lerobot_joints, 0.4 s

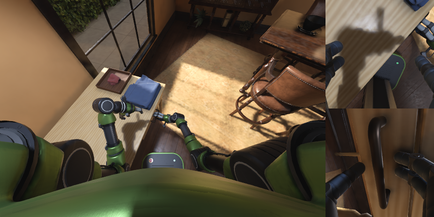R joints -16 2 67 36 -52 -72, 494 65 725, 33 91 -25, 9 24 97, 40, tips 0 -29 145, 12 28 146, -12 28 146. L joints 10 -9 140 45 -110 115, 394 196 982, 18 0 -98, 24 -97 5, 100, tips 0 59 146, 12 -58 147, -12 -58 147. Torso joints 638. Base. Head 0 62. Camera 97 0 1625, 47 0 -88, 0 -100 0
{"right_j1.pos": -16.1, "right_j2.pos": 2.2, "right_j3.pos": 66.9, "right_j4.pos": 36.0, "right_j5.pos": -52.5, "right_j6.pos": -72.0, "right_grip.pos": 32, "right_thumb_x.pos": 0.0, "right_thumb_y.pos": -29.4, "right_thumb_z.pos": 145.5, "right_index_x.pos": 11.5, "right_index_y.pos": 28.0, "right_index_z.pos": 146.1, "right_middle_x.pos": -11.5, "right_middle_y.pos": 28.4, "right_middle_z.pos": 146.2, "left_j1.pos": 9.9, "left_j2.pos": -9.5, "left_j3.pos": 140.2, "left_j4.pos": 45.1, "left_j5.pos": -109.6, "left_j6.pos": 114.7, "left_grip.pos": 79, "left_thumb_x.pos": 0.0, "left_thumb_y.pos": 59.1, "left_thumb_z.pos": 145.6, "left_index_x.pos": 11.5, "left_index_y.pos": -57.9, "left_index_z.pos": 146.8, "left_middle_x.pos": -11.5, "left_middle_y.pos": -57.8, "left_middle_z.pos": 146.7, "t1.pos": 638.0, "forward.pos": 0.0, "left.pos": 0.0, "turn_left.pos": 0.0, "pan.pos": -0.1, "tilt.pos": 62.0}

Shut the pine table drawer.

{"right_j1.pos": -11.9, "right_j2.pos": -0.6, "right_j3.pos": 70.3, "right_j4.pos": 36.6, "right_j5.pos": -55.2, "right_j6.pos": -75.5, "right_grip.pos": 35, "right_thumb_x.pos": 0.0, "right_thumb_y.pos": -29.5, "right_thumb_z.pos": 145.4, "right_index_x.pos": 11.5, "right_index_y.pos": 31.4, "right_index_z.pos": 146.9, "right_middle_x.pos": -11.5, "right_middle_y.pos": 29.8, "right_middle_z.pos": 147.2, "left_j1.pos": 9.9, "left_j2.pos": -9.5, "left_j3.pos": 140.3, "left_j4.pos": 45.1, "left_j5.pos": -109.6, "left_j6.pos": 114.7, "left_grip.pos": 79, "left_thumb_x.pos": 0.0, "left_thumb_y.pos": 58.8, "left_thumb_z.pos": 145.5, "left_index_x.pos": 11.5, "left_index_y.pos": -57.4, "left_index_z.pos": 146.7, "left_middle_x.pos": -11.5, "left_middle_y.pos": -57.4, "left_middle_z.pos": 146.6, "t1.pos": 638.1, "forward.pos": 0.0, "left.pos": 0.1, "turn_left.pos": 0.0, "pan.pos": -0.1, "tilt.pos": 62.0}
